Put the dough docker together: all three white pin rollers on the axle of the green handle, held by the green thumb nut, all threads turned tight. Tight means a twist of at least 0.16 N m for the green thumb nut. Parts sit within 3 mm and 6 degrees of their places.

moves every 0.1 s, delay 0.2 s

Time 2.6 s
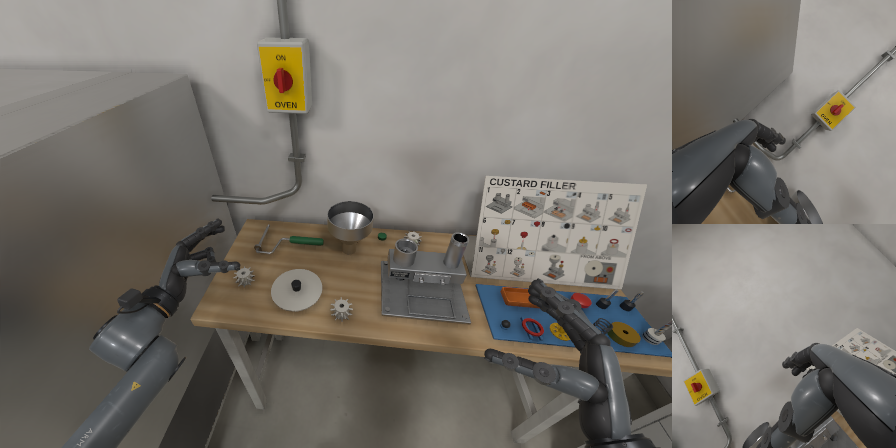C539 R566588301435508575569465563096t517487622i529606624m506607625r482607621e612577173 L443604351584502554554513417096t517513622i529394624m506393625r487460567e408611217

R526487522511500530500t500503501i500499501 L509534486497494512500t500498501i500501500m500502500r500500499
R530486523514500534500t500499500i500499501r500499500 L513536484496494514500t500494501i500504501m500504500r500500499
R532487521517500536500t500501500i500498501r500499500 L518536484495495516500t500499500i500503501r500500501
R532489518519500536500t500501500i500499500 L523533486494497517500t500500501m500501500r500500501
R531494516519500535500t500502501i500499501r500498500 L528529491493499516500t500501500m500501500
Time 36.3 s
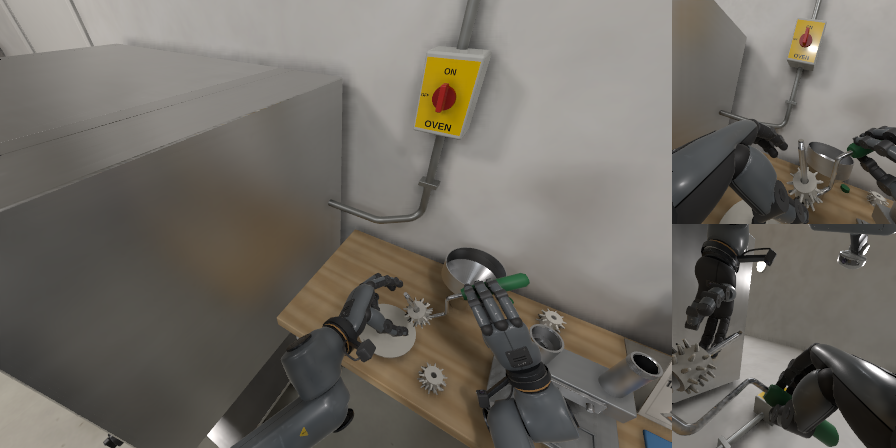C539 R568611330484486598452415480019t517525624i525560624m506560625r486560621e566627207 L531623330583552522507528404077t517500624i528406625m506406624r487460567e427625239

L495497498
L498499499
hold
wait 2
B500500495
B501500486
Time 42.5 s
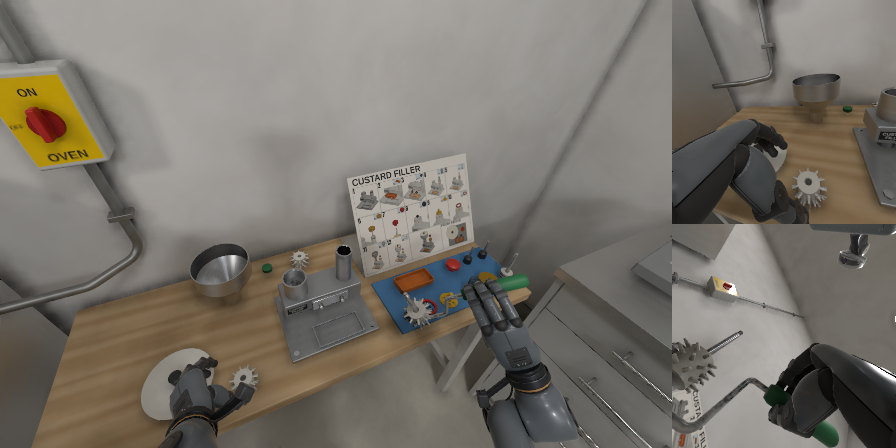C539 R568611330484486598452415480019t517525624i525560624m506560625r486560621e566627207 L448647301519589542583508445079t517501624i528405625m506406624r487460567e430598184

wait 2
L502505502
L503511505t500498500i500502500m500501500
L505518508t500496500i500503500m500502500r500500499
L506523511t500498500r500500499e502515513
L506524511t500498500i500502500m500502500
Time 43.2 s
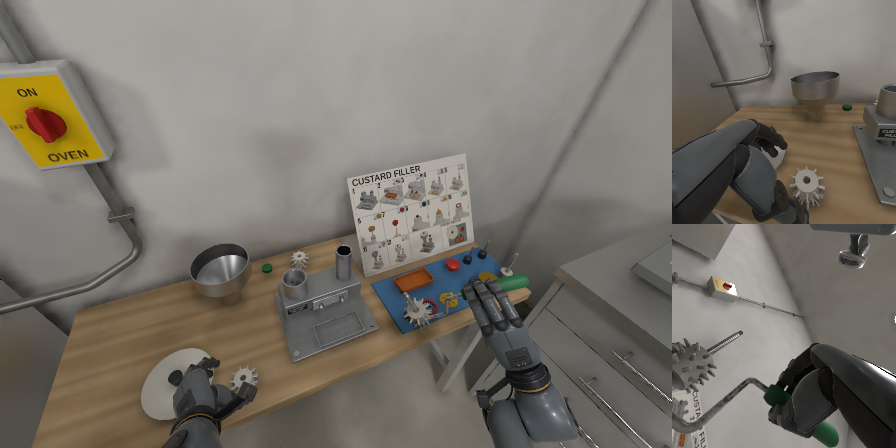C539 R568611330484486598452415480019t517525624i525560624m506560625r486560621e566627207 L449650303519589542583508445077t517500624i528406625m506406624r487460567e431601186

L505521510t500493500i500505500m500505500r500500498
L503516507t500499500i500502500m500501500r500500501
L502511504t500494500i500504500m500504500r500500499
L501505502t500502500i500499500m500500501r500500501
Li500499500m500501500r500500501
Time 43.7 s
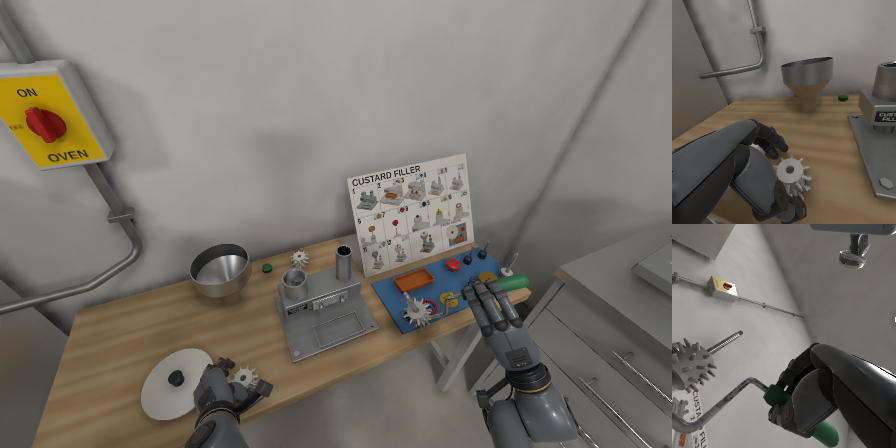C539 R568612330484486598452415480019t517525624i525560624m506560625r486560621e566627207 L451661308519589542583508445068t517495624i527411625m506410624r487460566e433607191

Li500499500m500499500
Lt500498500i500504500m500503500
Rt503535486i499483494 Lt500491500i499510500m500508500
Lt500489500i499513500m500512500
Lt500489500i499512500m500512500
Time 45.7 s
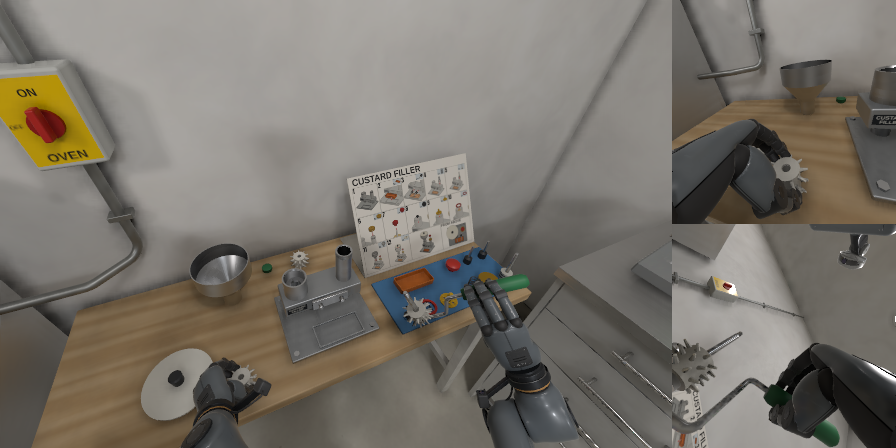C539 R568611330484486598452415480018t517525623i525561625m506560625r486560621e566627207 L452655308521588542582508443043t517483623i526428624m506421625r487459558e431605190

L517458517507512496500e486502509
L525464523508514495500e485510518
L531471526509515495500e486515525
L536477527509516494500e488518531
L540480527508517494500e490519536
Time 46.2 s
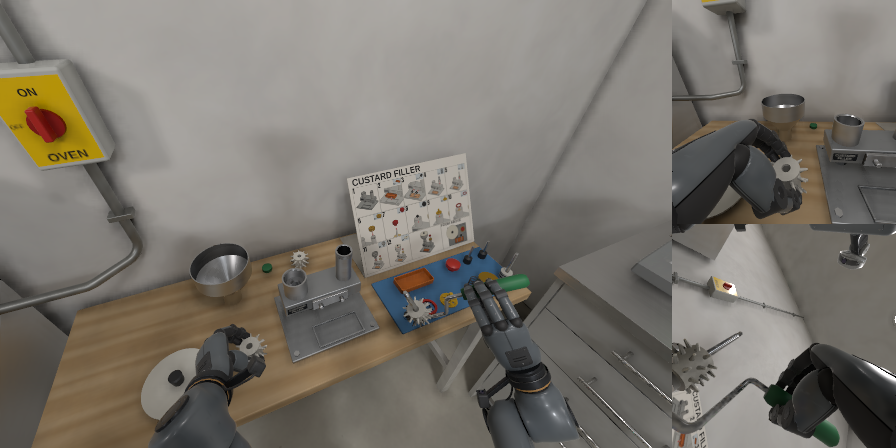C539 R568611330484486598452415480018t517525623i525561625m506560625r486560621e566627207 L462635317536581547569511428043t517483623i526428624m506421625r487458557e423608196

L543483526507517494500e492519540
L545485524506517494500
L546485520506518494500
L546483516506518494500
L545482511505518494500e494509542
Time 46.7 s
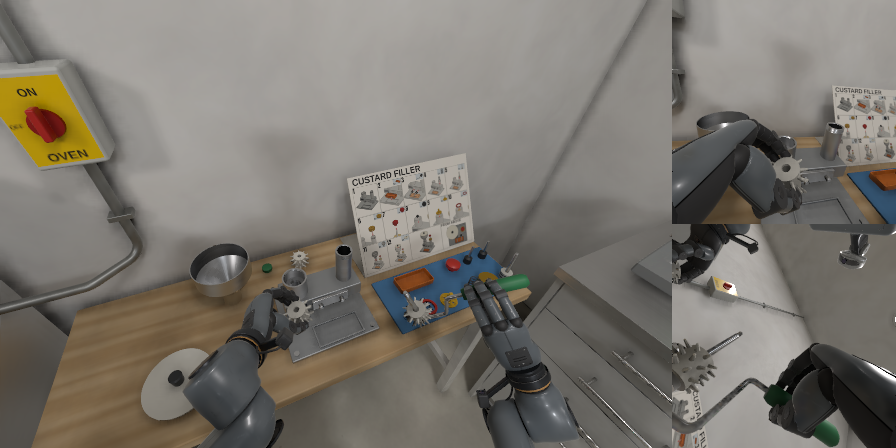C539 R568611329484486598452415480018t517525623i525561625m506560625r486560621e566627206 L486626331559570541545515412043t517483623i526428624m506421625r487458557e419618217

L543480506504518494500e492505542
L540477501504517495500e492502539
L536475496504516496500
L530475492503515497500
L523477491502512497500
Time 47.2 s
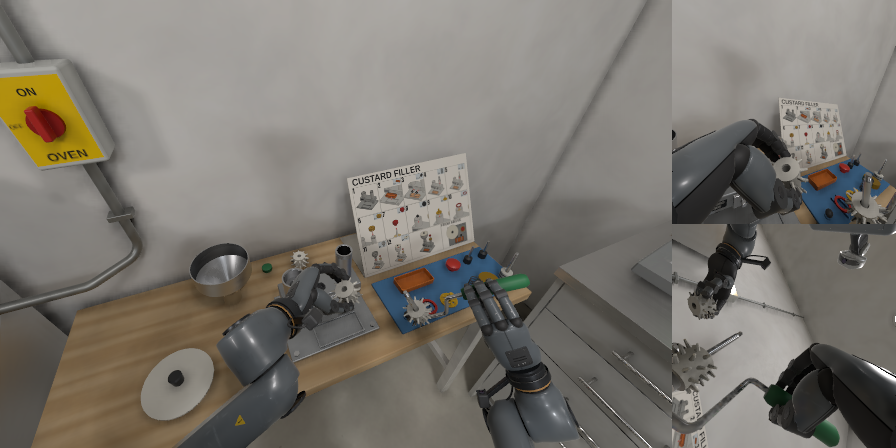C539 R568611329484486598452415480018t517525623i525561625m506560625r486560621e566627206 L509614333575561525516520403043t517483623i526428624m506421625r487458557e416620238

L515484492502509498500
L509490494501506499500
L505494496
L502497499500501499500
hold
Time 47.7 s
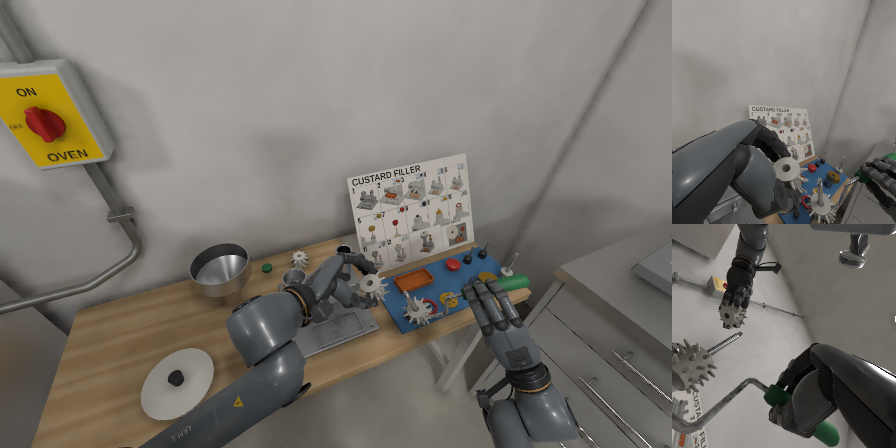C539 R568611330484486598452415480018t517525623i525561625m506560625r486560621e566627207 L518606330580558515503522403043t517483623i526428624m506421625r487458557e414619247

hold
hold
L507498498501500499500
L515495497502499497500
L522492497503499495500
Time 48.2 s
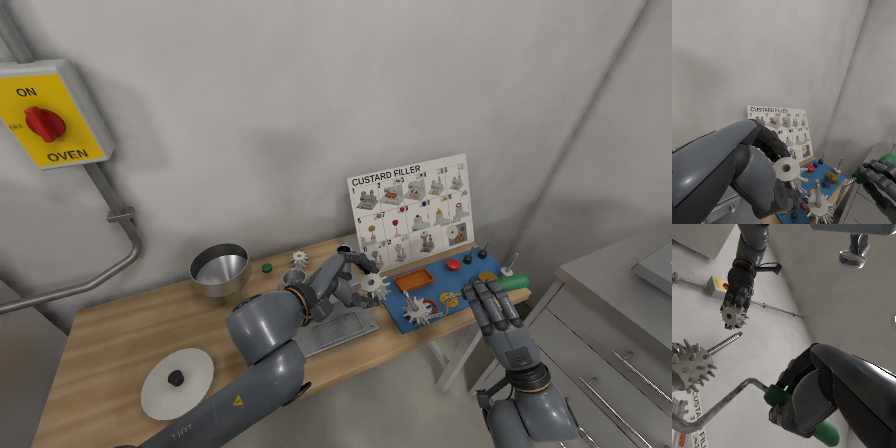C539 R568611330484486598452415480018t517525623i525561625m506560625r486560621e566627207 L519605329581557515502523403043t517483623i526428624m506421625r487458557e415620247

L525492497503499495500
L521499498503499496500
L514505500
Rt504534487i499482493r500498500 L508509501e505501499
L506510501e502500500
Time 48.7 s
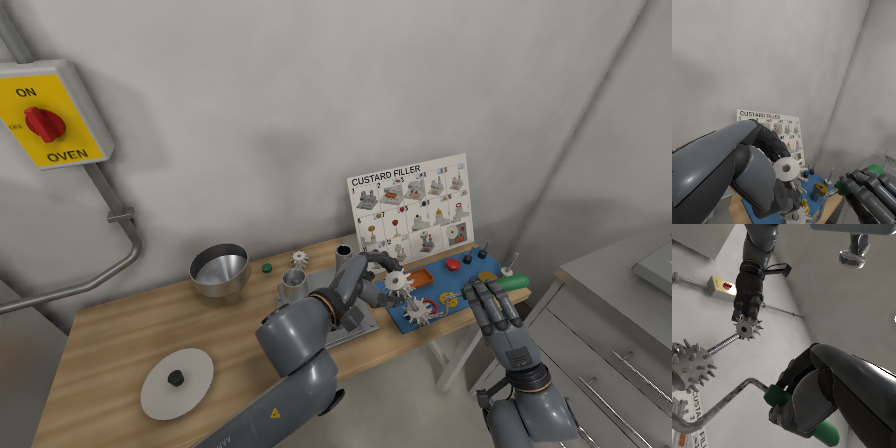C539 R568611330484486598452415480018t517525623i525561625m506560625r486560621e566627207 L530604329584550519506527404043t517483623i526428624m506421625r487458557e427625245

L505510501e503501498
Rr500496499 L505509501e504502497
L505509501
L504508501
L502505501
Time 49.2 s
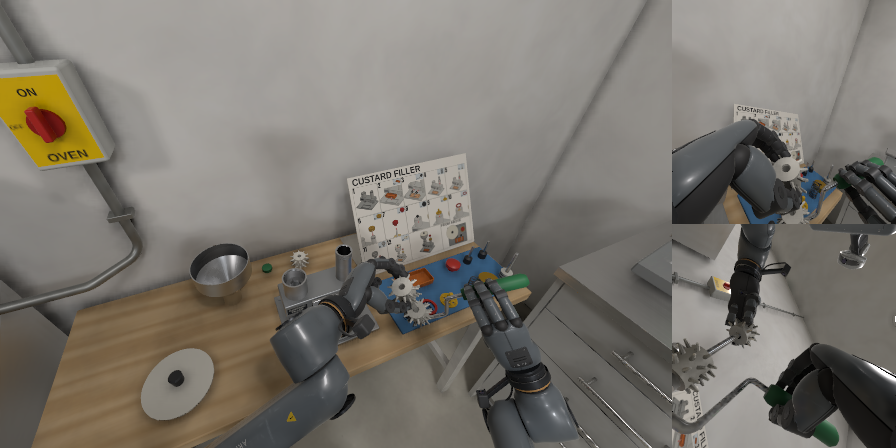C539 R568611330484486598452415480019t517525623i525561625m506560625r486560621e566627207 L533609330584550519506527404043t517483623i526428624m506421625r487458557e429626245

L501502500
hold
hold
L503506501
L508514503
L512521504
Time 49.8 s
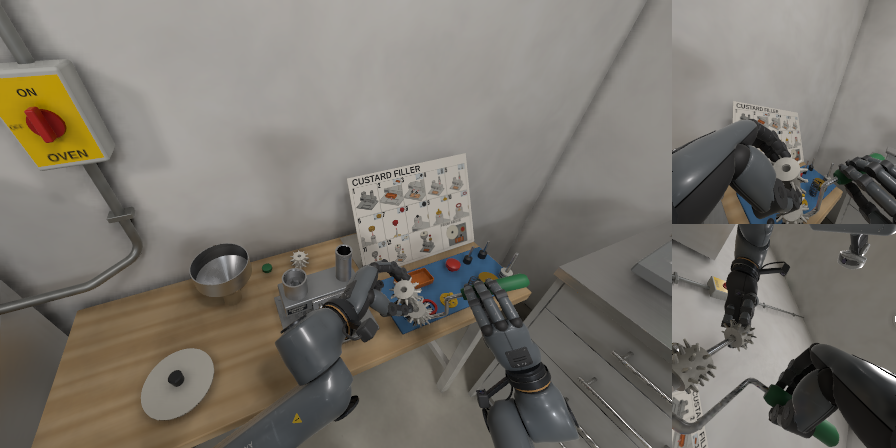C539 R568611330484486598452415480019t517525623i525561625m506560625r486560621e566627207 L534611330584550519506527404043t517483623i526428624m506421625r487458557e430626244

L513524504500501499500
L512521503t500486498i500503500m500512497r500499499
L508514502t500490499i500502500m500509498
L504507500t500496500i500501500m500503500r500501500
Lt501500500i500499500m500499500r500501501
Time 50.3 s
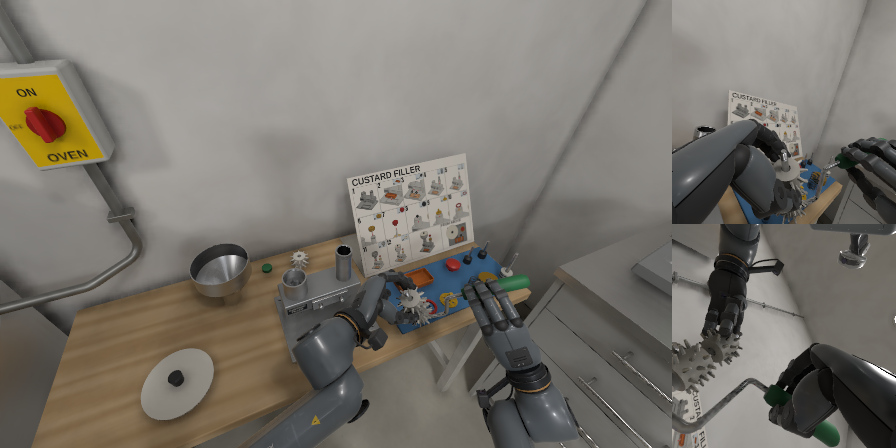C539 R568611330484486598452415480019t517525623i525561625m506560625r486560621e566627207 L539622332585550518505527404043t516483623i526428624m506421625r486457557e436627241

Lt501501500m500499500
Lt501502500i500498500m500498500
Lt500502500i500497500m500498500
Lt500505500i501492500m500495500r500500501
Lt501511500i502483500m500490500r500501505
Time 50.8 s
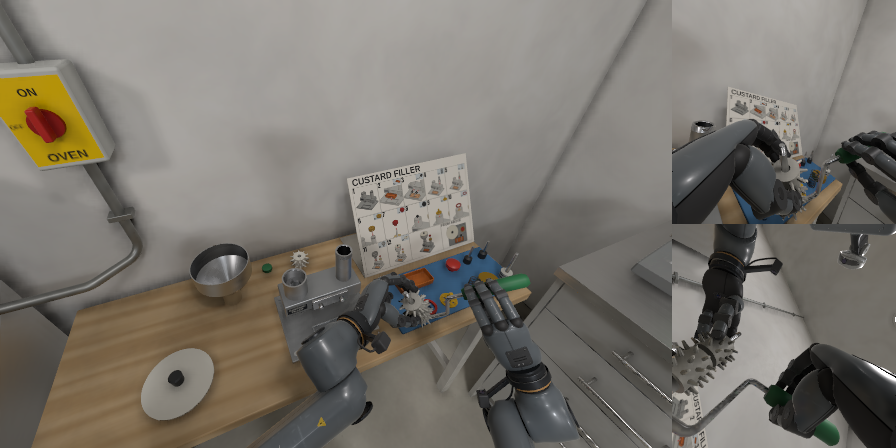C539 R568611330484486598452415480019t517525623i525560625m506560625r486560621e566627207 L540623332585549519505527404048t516486623i526426624m506418625r487458557e437628241

Lt501512500m500493500r500502506
Lt501507500i501492500m500497499r500501506
Lt500501500i500499500r500500504
Lt500498500i500501500r500500503
hold
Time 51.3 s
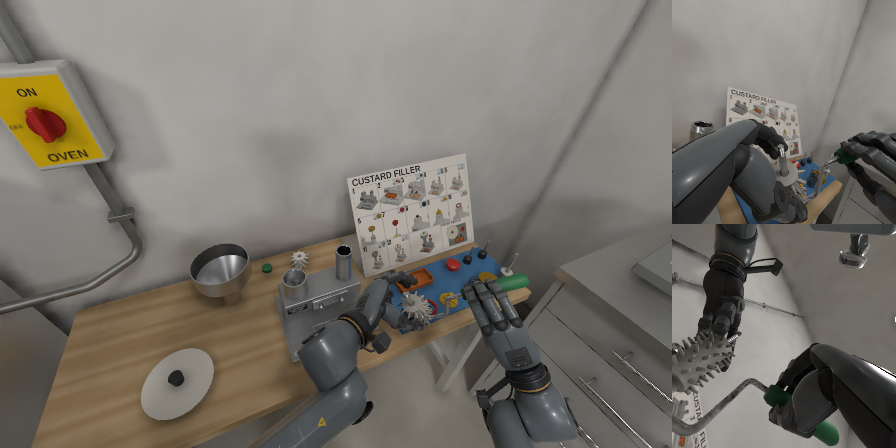C539 R568611330484486598452415480019t517525623i525560625m506560625r486560621e566627207 L540623332585549518505527404072t517498624i528409625m506410625r487460564e437628241

L500500500i500501500
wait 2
L493496499500499501500t500501500i500499500m500499500
L485491497499499501500t500502500i500497500m500497500
L474485494497498501500t500504500i500496500m500496500
L466480494496498501500t500502500i500498500m500498500e469492500
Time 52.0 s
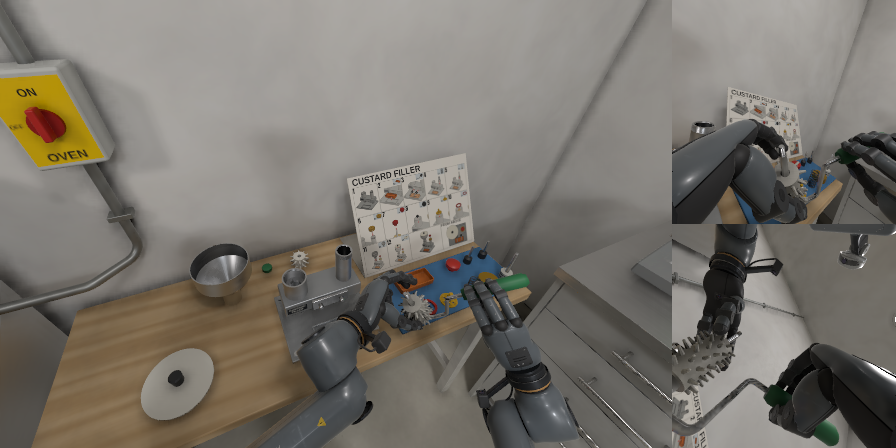C539 R568611330484486598452415480019t517525623i525560625m506560625r486560621e566627207 L539622332584550519506527404069t517496624i527411625m506410624r487460566e436627241

L461476499495496503500i500499500m500499500e468490507
Rt505534487i499483493r500495498 L459475508492494505500t500501500i500499500m500499500e472489516
L461478521491493509500e479489532
L464483533492494513500i500499500m500499500
L468491542494497516500t500501500m500499500
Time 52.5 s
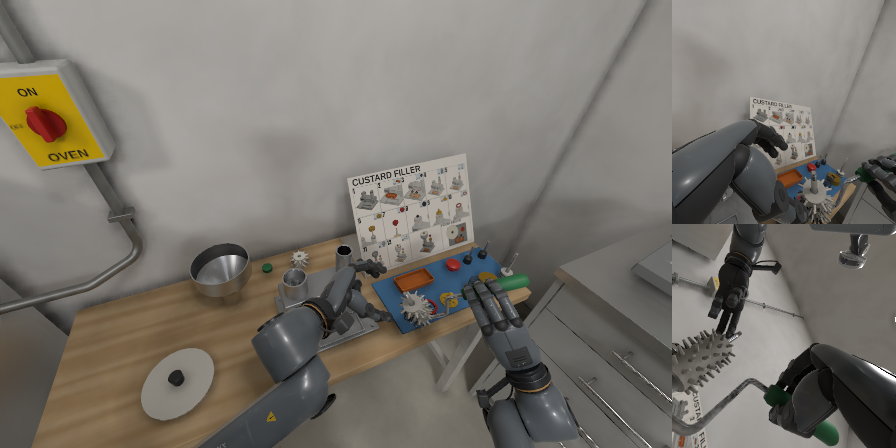C539 R568611330484486598452415480019t517525623i525560625m506560625r486560621e566627207 L521612332581555520511518402076t517499624i528407625m506407624r487460566e422623243

L470498546496499517500i500499500m500499500
L471505547497502516500
L472511547498504516500
L473516546499505516500
L473520544500506515500
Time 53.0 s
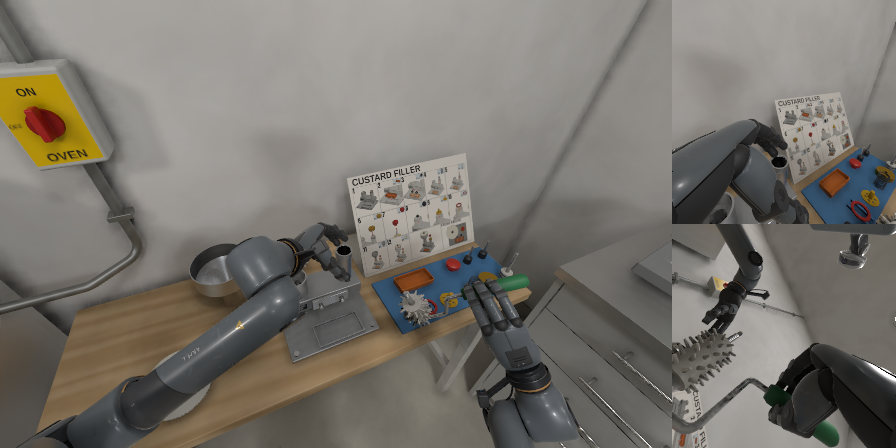C539 R568611329484486598452415480019t517525624i525560625m506560625r486560621e566627206 L501610355560579514510511401079t517501624i528406625m506406624r487460566e412612271

L473524542500508515500
L473527540500508515500
L474529538500509514500
L474532536499509513500
L475533534499509513500
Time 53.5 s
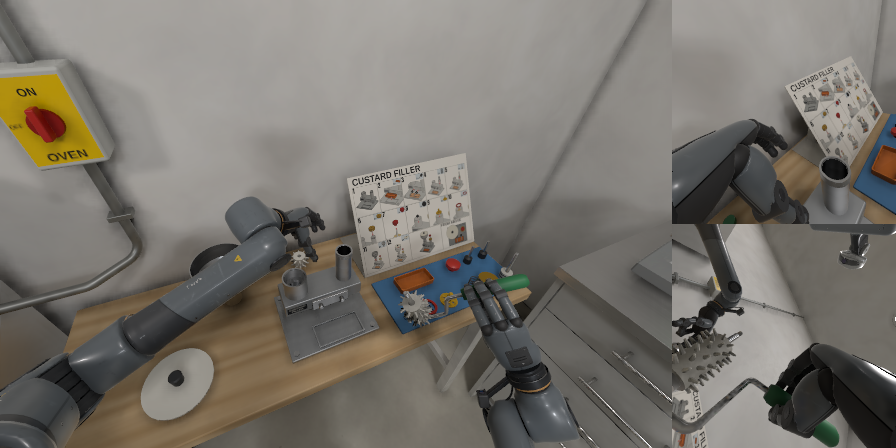C539 R568611330484486598452415480019t517525624i525560625m506560625r486560621e566627206 L486623378537593506493510401079t517501624i528406625m506406624r487460566e409601284

L476534531499509513500
L479530526500509511500
L483525520500507508500
L488517513500505506500
L493511508500503504500
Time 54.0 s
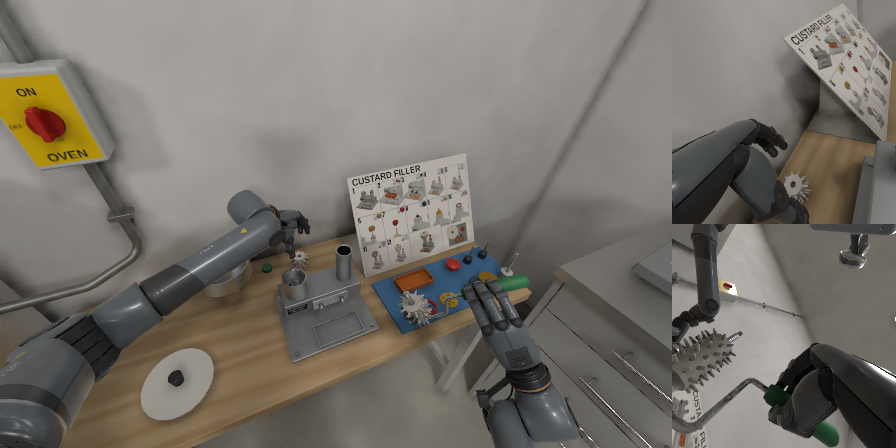C539 R568611329484486598452415480019t517525624i525560625m506560625r486560621e566627206 L472640394517599499474504403079t517501624i528406625m506406624r487460566e413595293

L496506504
hold
hold
hold
hold
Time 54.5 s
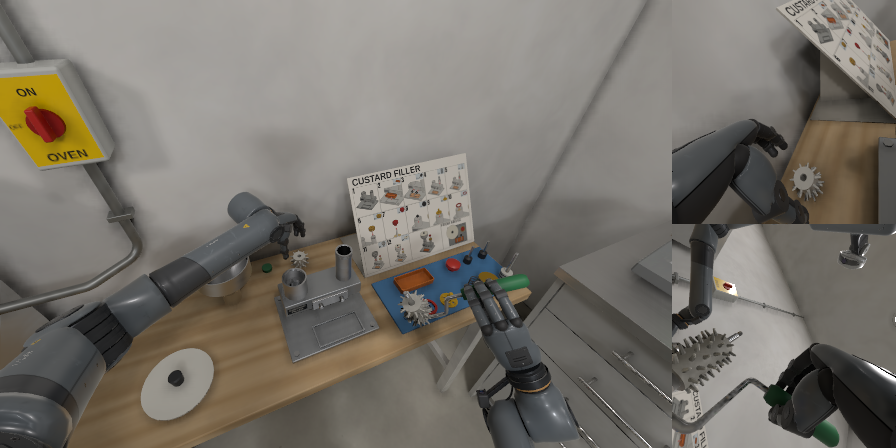C539 R568611330484486598452415480019t517525624i525560625m506560625r486560621e566627207 L469645397512599498470502404079t517501624i528406625m506406624r487460566e415594295

L501506500
L502513501
L504521502t500495500i500502500m500502500
L505525503500501500500t500498500
L505527503t500497500
L505524503t500493500i500505500m500505500r500500498e511503504
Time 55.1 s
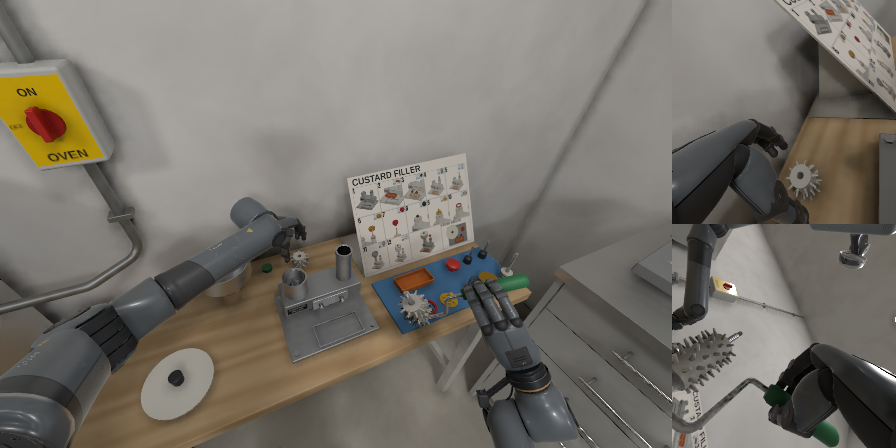C539 R568611330484486598452415480019t517525624i525560625m506560625r486560621e566627207 L470651398512599498470502405076t517499624i528407625m506407624r487460566e418597295

L503519502t500499500i500501500m500501500r500500501
L502512501t500494500i500504500m500504500r500500499
Lt500502500i500501500m500501500r500500501
L500501500
Lr500500501
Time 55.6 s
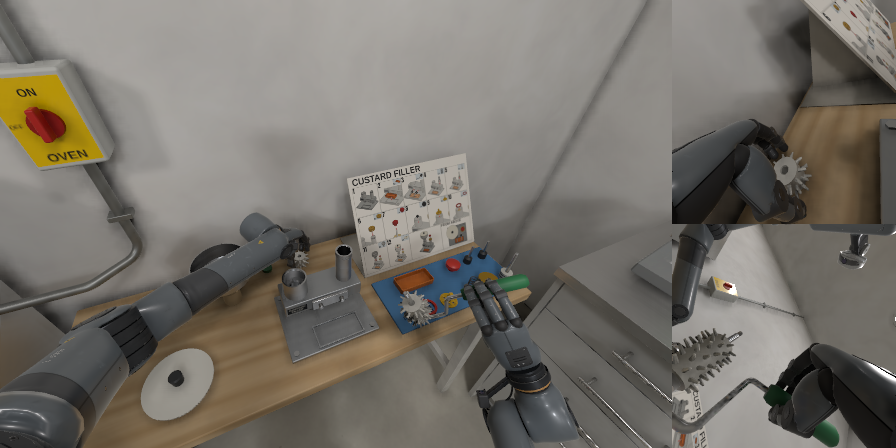C539 R568611329484486598452415480019t517525624i525560625m506560625r486560621e566627206 L472661399512599498470502405068t517494624i528410625m506410624r487460566e422598296

Lt500494500i499506500m500506500
Lt500488500i499511500m500511500
Li499512500m500512500
Lt500490500i499512500m500512500
Lt500499500i500501500m500500499
